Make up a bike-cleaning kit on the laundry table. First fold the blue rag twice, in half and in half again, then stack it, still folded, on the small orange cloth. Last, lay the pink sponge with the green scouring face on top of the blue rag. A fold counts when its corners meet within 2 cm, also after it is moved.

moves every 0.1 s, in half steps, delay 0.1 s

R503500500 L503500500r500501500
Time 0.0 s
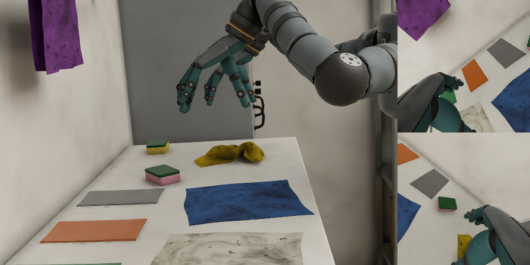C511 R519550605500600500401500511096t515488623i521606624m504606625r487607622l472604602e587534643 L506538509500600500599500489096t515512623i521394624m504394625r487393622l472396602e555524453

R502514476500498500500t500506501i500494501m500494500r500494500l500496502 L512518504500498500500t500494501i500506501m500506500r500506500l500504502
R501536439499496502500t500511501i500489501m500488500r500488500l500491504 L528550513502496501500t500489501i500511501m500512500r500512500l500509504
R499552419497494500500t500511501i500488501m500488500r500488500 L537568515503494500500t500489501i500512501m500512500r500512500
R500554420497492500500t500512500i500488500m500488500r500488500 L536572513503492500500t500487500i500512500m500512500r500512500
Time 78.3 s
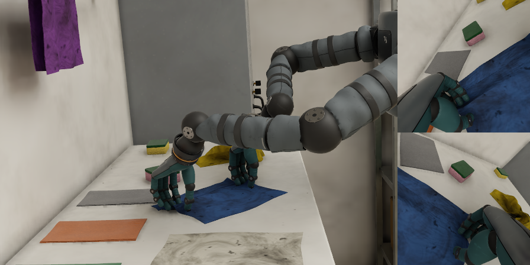C511 R522597571495600496435499576020t515527625i521562626m504562625r487562622l472566609e559528614 L484597537504600505566501425019t515472624i521438625m504438625r487440622l472436609e551549478

Rt500507500i500494500m500496501r500495500l500494500 L503508500t500495500i500505500m500504500r500506500l501506500
R505510504t500507499i500494499m500495500r500495500l500494500 Lt500495500i500505500m500504500r500506500l501506500
Rt500508499i500493500m500495500r500495500l500494500 Lt499495500i500505500m500504500r500506499l500506500
Rt499507499i500494500m500495500r500495500l500494500 L506510499t499495500i500505500m500504500r500506499l500505500
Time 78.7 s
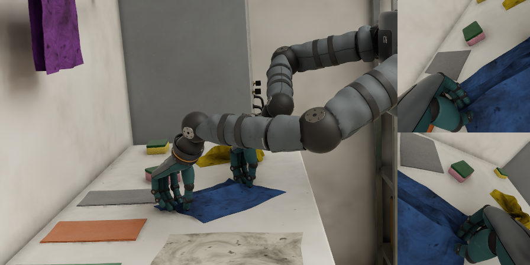C511 R522597571494600496435499576008t516533625i521555625m504556625r487556622l472558610e559528614 L483597537504600505566502425008t516467624i521444626m504443625r487448622l473443609e551549478

R503508503i500494499m500496500r500495500l500494500 Lt499495500i500506500m500504500l500505500
Rt499505500i500495498m500496500r500494500l501494500 Lt500495500i500506499m500504500l500505500
Rt499506500m500496501r500495500l501495500 Lt500495500i500506498m500504500
R504510501t499501500m500496501 Lt500499499i500506498m500505500
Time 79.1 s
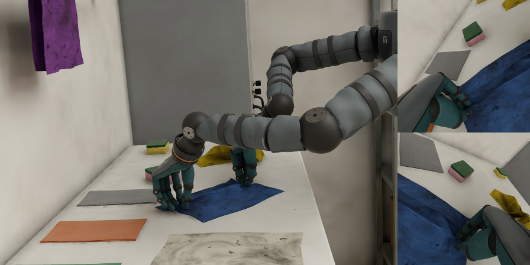C511 R522597571494600496435499576000t516537625i522551626m504551625r487551622l472552610e559528614 L484597537504600506566502425001t515463625i521448626m504447625r487452621l472449609e551549478

Rt500511496i499494498m500498499 L503510497m500505500
Rt502529487i498485494m501494496 Lt500496499i499501500m500501500
Rt505543476i497478489m501490493 Lt502479493i498508496m500503497
Rt506543474i497477488m501488494 L505510497t504463484i497516492m500506496
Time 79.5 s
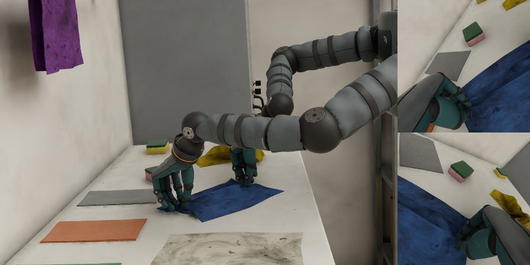C511 R522597571494600496435499576000t516540624i520548625m504550625r487547622l473549610e559528614 L483597537504600506566502425000t515465625i522450626m504451625r487453621l472451609e551549478

R504508501 Lt507455473i497523487m501511493
Lt506457474
L504510498
Rt506542474i497477487
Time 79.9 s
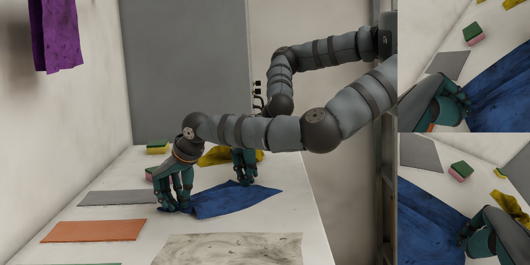C511 R522597571494600497435499576000t515541624i521547625m505550625r487547622l473549610e559528614 L484597537504600506566502425000t515459624i522448626m503450625r487453621l472451609e551549478

R504510501m500487493
hold
Ri497477487
hold
hold
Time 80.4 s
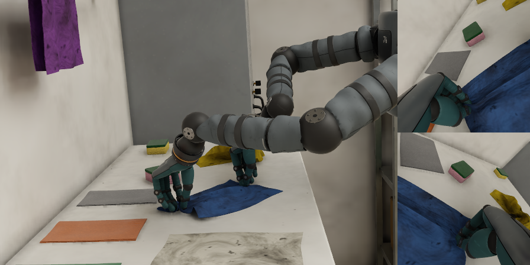C511 R522597571494600497435499576000t515542624i521548625m503550625r487547622l473549610e559528614 L484597537504600506566502425000t515459624i522448626m503450625r487453621l472451609e551549478

R505482504495500493500t505536480i497480490m501489495 L501482498492500494500t505465481i497521490m501509496
R503454505489498488500t504531485i498483492m501490496 L503454500484500487500t504470485i497519491m501507496
R502430504484500487500t504526488i498484492m502491496 L503426503484500487500t503474488i498517493m501507497
R508418499484500487500t504522490i497484493 L508416499486500489500t503476489i498515493m502506497
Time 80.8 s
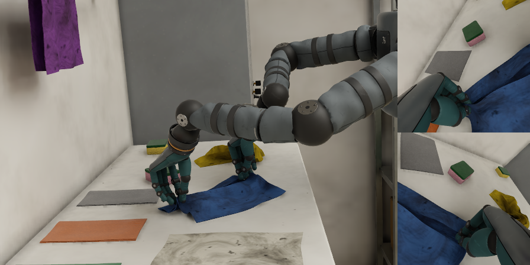C511 R522588571502599489435509575000t514545623i521550626m502549626r487547622l473549610e561523618 L484589537511599497565491425000t515459624i521447626m503450625r487453621l472451609e547542481

R513414493486500489500t503520491i498484493m503492496e508456519 L513410493486500489500t503478491i499515494
R518416484488500490500t503519492i498484493 L519414487486500489500t504479491i502515494m501506497
R527430473488500490500t503517493i496487495m502494497 L529430474486500489500t502480492i499514494m501506497
R539450462486500489500t503517493 L540448463489500488500t502481492m500505497
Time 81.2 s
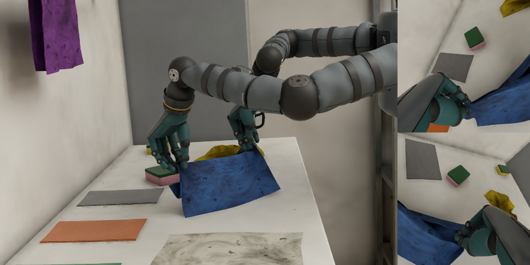C511 R526571567510597479436522573000t514545624i524547624m504546625r487547622l473549610e562515621 L488571533519597486564477427000t515459624i520447626m504449625r487453621l472451609e544532482

R554464449489502488500i496491496 L552462452489500488500t502482493i500513495
R565474439489502488500t502516493m500496498e486476470 L562472442488502490500i499513495
R564486436489502491500t502515494e485470465 L566486440489504491500
R563496438491502492500e483484463 L562498442492502491500t502483493
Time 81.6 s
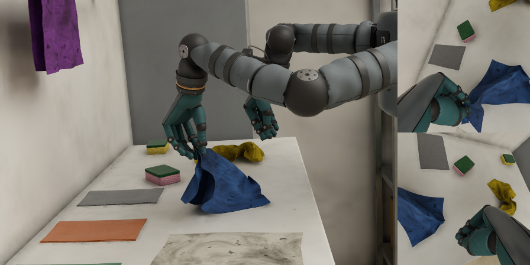C511 R539564554517594470439533572000t514546623i522551626m504547625r487547622l473549610e560510616 L500564521526594478561466428000t515459624i521446626m503449625r487453621l472451609e547531470

R564504441492502494500t501498501i499499500m500504501r500504500l500504500 L561506444492502491500
R560508445492502494500t501497501 L557508449493502492500m501505498
R538506466m500503500 L538506469
R513502490t501500500r500501500
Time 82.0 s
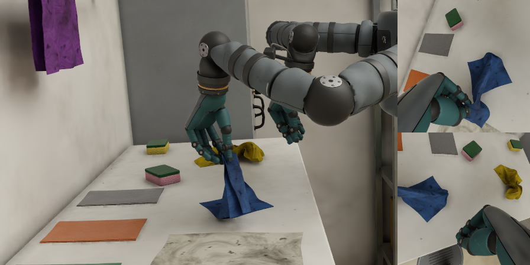C511 R551565543520592466441539571000t514544624i521552626m504549625r487551622l473552610e556510607 L511565510530592474559461429000t515459624i521446626m504449625r487453621l472451609e552533460

Rt501500499i500498499
hold
hold
hold
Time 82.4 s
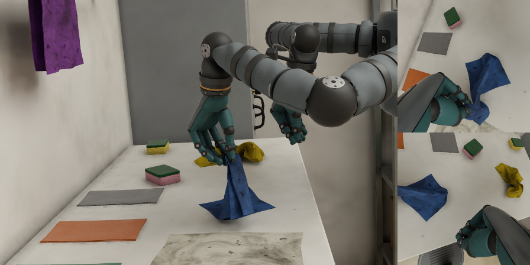C511 R550566543520592466442539571000t514543624i521550625m504549625r487551622l473553610e556510607 L511565511530592474559460429000t515459624i521446626m504449625r487453621l472451609e552533460

Rt501502499
Rt501503499i501500500m499501500
Ri501501500
Rt501503499
Rt501502499
Rm501500500
hold
Ri501502500
R492500507505488504500t501497500i501510502m500505501r500505500l499505500 L502498501500498500500
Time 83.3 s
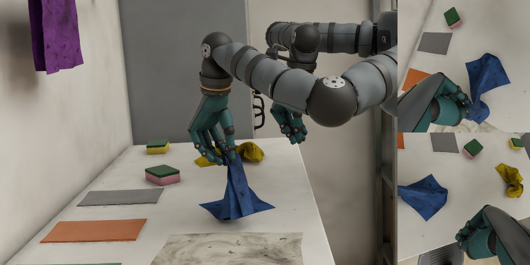C511 R550566543520592466441539571000t513542623i522549625m504550625r487551622l473553610e556510607 L511565510530592474559460429000t515459624i521446626m504449625r487453621l472451609e552533460

R480502515509472508500t500485501i502518502m500513501r500515501l499514501 L503498500500496500500
R473504517511466509500t500476501i501525502m500518501r500519500l499520500 L503498500500494503500
R471506513511468509500t500478500i500521500m500519500r501514500l500517500 L503500503500492503500
R470510509511470512500t501487500i499514499r500510499l502509499 L503500503502490501500
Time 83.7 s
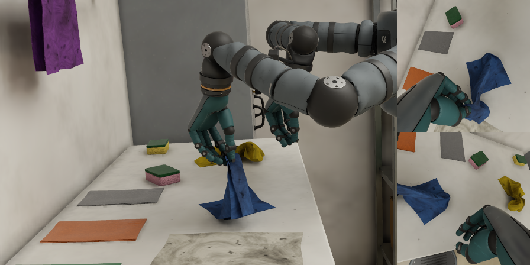C511 R546566546521595476427532560025t513526624i523567627m504565626r487566622l471568610e557509609 L511565510530592475561461431000t515459624i521446626m504449625r487453621l472451609e553533459

R468512508510472513500t501496500i499505499r500507500l501506499 L503498500502490501500
R468514508508472512500i499501499m500503500 L503498500503490503500e502496494
R467516506508474512500 L503498500503490503500
R465516505506478512500 L503498500502488501500
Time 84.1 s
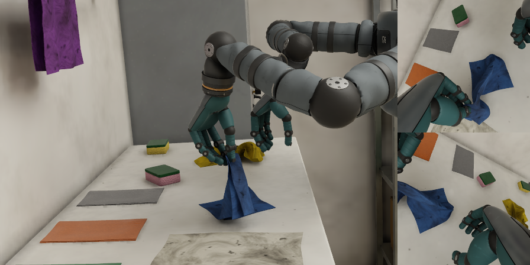C511 R538569548517598488413521544042t514518624i522576626m504574626r488575622l472576609e557510609 L511565510531593479567463436000t515459624i521446626m504449625r487453621l472451609e554533458

R462518503504480514500 L503500503502488501500
R454522499505480517500t501501500i499499499 L503500503502486501500
R446526490503480518500e496508492 L503498500503484503500
R446530484505480517500 L501498498503484503500
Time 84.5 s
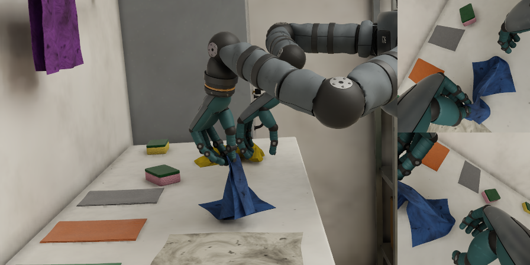C511 R527574548508600494405509530042t514518624i521575626m504575626r488575622l472577609e556512609 L511565510532593484574465442000t515459624i521446626m504449625r487453621l472451609e555534456

R450532480505484517500 L503500500504482501500
R465534482501490511500 L503498500504482501500
R484534487501494506500 L503498500503486503500
R496534492 L504498501502486501500
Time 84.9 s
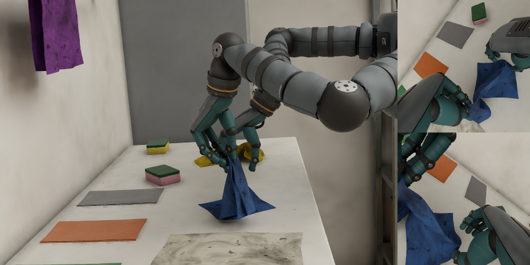C511 R517581544499600497402500520041t515519624i521574625m504575626r488575622l472577609e555515605 L511565510533594490580467450000t515459624i521446626m504449625r487453621l472451609e556535455

R502534494 L504500501502486501500
R501536496 L503500503503488503500
R501536496 L503498503503488503500
R504536498e499518492 L503498500502488501500
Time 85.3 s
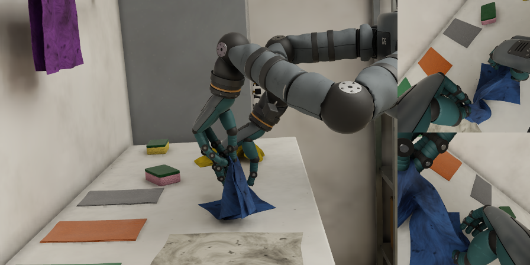C511 R516590542498600497402499519041t515519624i521574625m504575626r488575622l472577609e554522602 L511565510532595496586469459000t515459624i521446626m504449625r487453621l472451609e557535454

R503534500e499514489 L503498500500490503500
R502522501e501516496 L502500501500494503500
R504508501e500506497 L503500503
Re500502500
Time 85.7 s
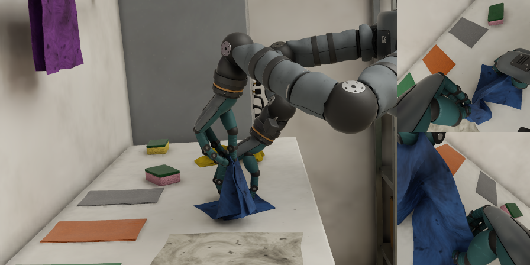C511 R516596542498600497402499519041t515519624i521574625m504575626r488575622l472577609e554524601 L511565510531595499589471464000t515459624i521446626m504449625r487453621l472451609e558535453

hold
hold
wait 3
R500498503
hold
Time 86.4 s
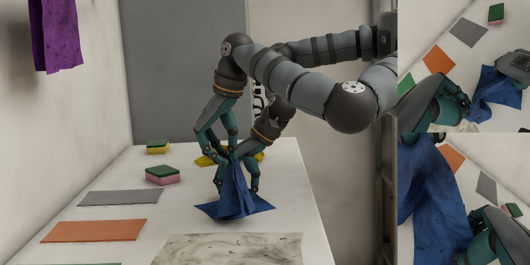C511 R516596542498600497402499519041t515519624i521574625m504575626r488575622l472577609e554524601 L511565510531595498589471464000t515459624i521446626m504449625r487453621l472451609e558535453

hold
hold
R503504503499500502500t500499500i500501500m500501499r500502500l500502500 L502504504502496501500
R503508503t500497500i500503500m500503499r500503500l500503500 L502508504502494501500
R503508503t500496500i500504500m500504500r500504500l500504500 L503510503500494503500
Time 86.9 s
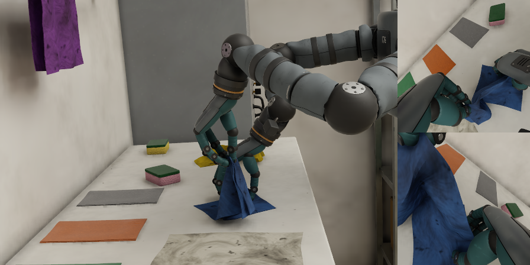C511 R516597542498600497402498519043t515518624i521575625m504576625r487576622l472578609e554525601 L511566511530595500590471466000t515459624i521446626m504449625r487453621l472451609e558536453

Rt500497500m500503500 L504510501502494504500
Rt500495500i500504500m500504500r500504500l500504500 L503510500502496504500
Ri500502500m500502500r500502500l500502500 L503510500500496503500
Rt500492500i500505500m500505500r500505500l500505500 L503510503500494503500
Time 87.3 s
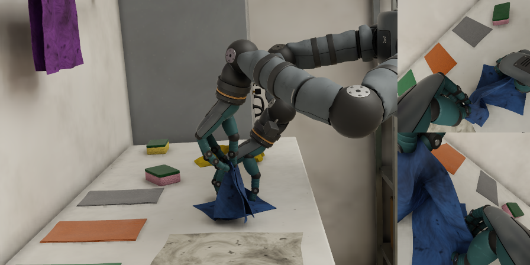C511 R516597542498600497402498519051t515514624i521580625m504580625r487581622l472583609e554525601 L511569510528596502592474469000t515459624i521446626m504449625r487453621l472451609e560537451

Rt501494500i500502500m500502500r500502500l500502500 L503510503502494504500
Rt501490500i500506500m500506500r500506500l500505500 L503510500502496504500
Rt501494500i500502500m500503500r500502500l500501500 L504508501500496503500
Rt500491500i500506500m500508500r500506500l501503500 L503508503500494503500
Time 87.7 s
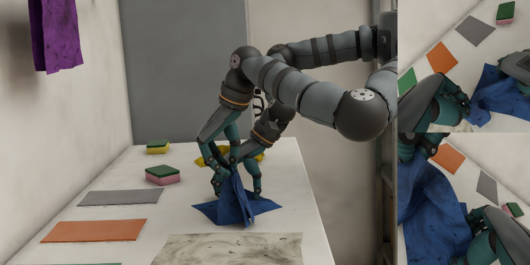C511 R516597542498600497402499519064t515506624i521585625m504585625r487585622l472588609e554525601 L511571510525597504593477473000t515459624i521446626m504449625r487453621l472451609e561538450

Rt500495500i500503500m501505500r500503500l500502500 L503510503502494504500
Rt500492499i500507500m501510500r500507500l501504499 L503510503502496504500
Rt500495499i500504500r500503500l500504499 L503510500499496504500
Rt500493499i500506500m500510500r500506500l500506498 L503510500499494504500
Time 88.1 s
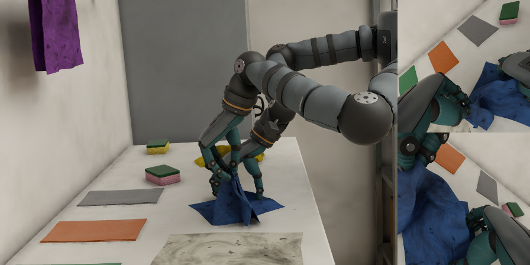C511 R516597542498600497402499519079t515498624i521591625m505593625r487591622l473590609e554525601 L511574510522597505595480476000t515459624i521447626m504449625r487453621l472451609e562539449

Rt500495500 L504510501500494503500
Rt500495500i500505500m500508500r500506500l499506497 L503510503500494503500
Rt500499501 L503508503502496504500
Rt500497500i500505500m500507500r500505500l500504498 L503506503
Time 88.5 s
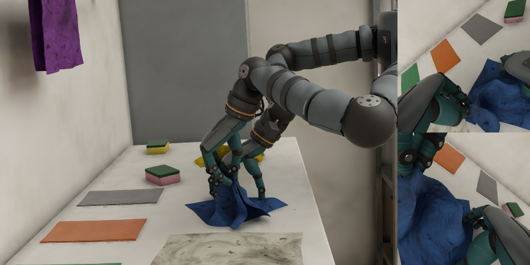C511 R516597542498600497402498519090t515493624i521596625m504601625r487597622l472597606e554525601 L511576511520598507596482480000t515459624i521447626m504449625r487453621l472451609e564541449

Rl501501500
Rt500498500m499502500
Rt500497499i500503500m500499500r500504499l500503499
Rm500497500
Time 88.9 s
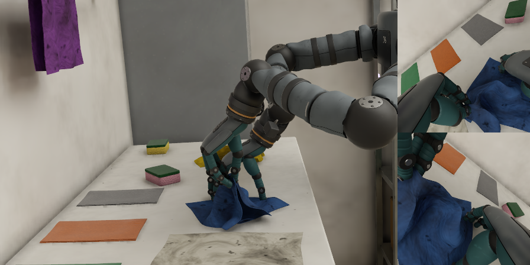C511 R516597542498600497402499519096t515491624i521600625m504605625r487601622l473599605e554525601 L511577511519598507596482480000t515459624i521447626m504449625r487453621l472451609e564541449

Rt500497499i500503500m500499501r500504500l499504498
Rt500497499i500503499m500501500r500503500l500504498
Rt500499500
hold
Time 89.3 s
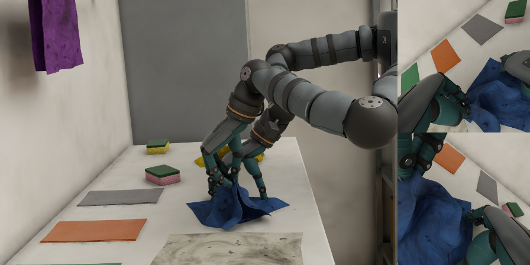C511 R516597542498600497402498519096t515488623i521602625m504605625r487605622l472603603e554525601 L511577511519598507596482480000t515459624i521447626m504449625r487453621l472451609e564541449

Rm500501500
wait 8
Rm500499501
hold
hold
hold
hold
Rm499500500
Rm499500499
hold
hold
Rm501500500
hold
hold
hold
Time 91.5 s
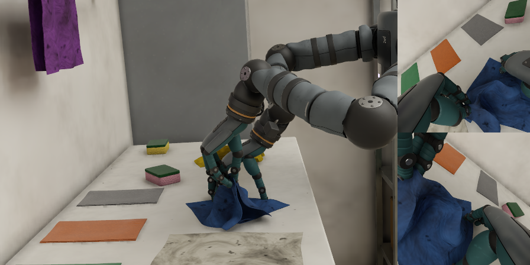C511 R516597542498600497402498519096t515489623i521601626m504605625r487605621l472604603e554525601 L511577511519598507596482480000t515459624i521447626m504449625r487453621l472451609e564541449

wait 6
Rm500500501
hold
hold
hold
hold
hold
Rm500500499
hold
hold
Ri500503499
hold
hold
hold
hold
hold
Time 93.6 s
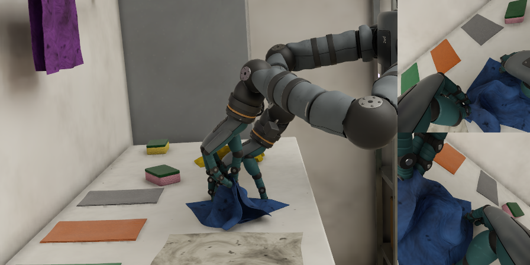C511 R516597542498600497402498519096t515489623i521603625m504605625r487605621l472604603e554525601 L511577511519598507596482480000t515459624i521447626m504449625r487453621l472451609e564541449

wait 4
Rt500499500i500503499m500501500r500502500l500501499
hold
hold
Rl499502499
hold
R503498503
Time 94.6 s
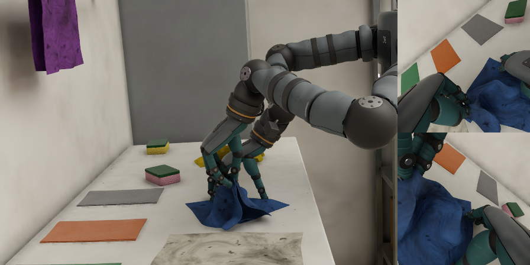C511 R516597542498600497402498519096t515488623i521605624m504606625r487607621l472603603e554525601 L511577511519598507596482480000t515459624i521447626m504449625r487453621l472451609e564541449

R503494503
R502488501
R502474501
R503458503
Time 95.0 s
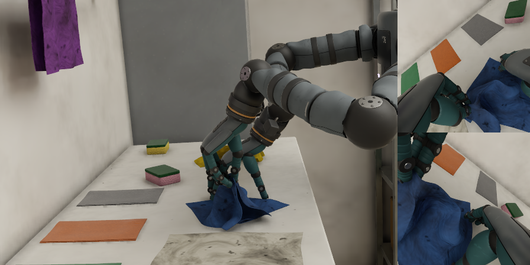C511 R516594542498600497402498519096t515487623i521605624m504606625r487607621l472604602e554524602 L511577511519598507596482480000t515459624i521447626m504449625r487453621l472451609e564541449

R503450503e499470504
R503452503e499466502
R503470503e500482503
Re500496500
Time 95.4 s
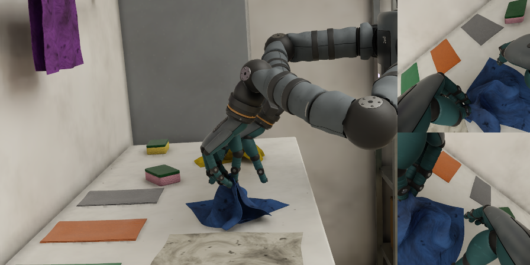C511 R516585542498600497402498519096t515487623i521605624m504606625r487607621l472604602e554518603 L511577511519598507596482480000t515459624i521447626m504449625r487453621l472451609e564541449

hold
hold
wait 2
R502502504t500505501i500495501m500494500r500494500l500496502
R502504507499502502500t500511501i500489501m500488500r500488500l501492504
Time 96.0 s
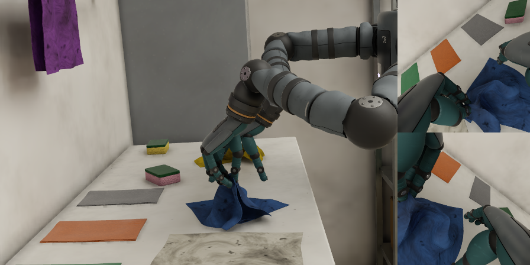C511 R516585542498600497402498519096t515488623i521604625m504605625r487606622l472603603e554518603 L511577511519598507596482480000t515459624i521447626m504449625r487453621l472451609e564541449

R504506508t500511501i500488500m500487500r500488500l501492504
R504506508498502499500t500513500i500492499m500487500r500488500
R504506508498502499500t500513500i500492499m500487500r500488500l500494503
R504508508t500505500i500499500m500498500r500492500l500492503
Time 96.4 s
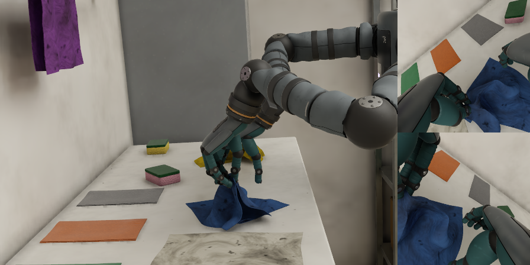C511 R516586543498600496402499521074t515502624i521592625m504590625r487592622l473596607e555518604 L511577511519598507596482480000t515459624i521447626m504449625r487453621l472451609e564541449

R503508505499502502500t500506500i500494500m500498500r500493500l500490502
R503508505t500502500i500497500m500498500r500498500l500498501
R503508505t500505500i500494500m500495500r500497500l500498499
R502508504t500502500i500498500m500499500l499500499
